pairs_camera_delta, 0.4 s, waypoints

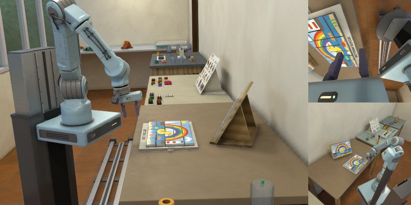R -115 49 1467, 17 96 24, -99 16 6, 41. Base. Camera 532, -4 -97 -25

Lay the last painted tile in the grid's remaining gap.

done
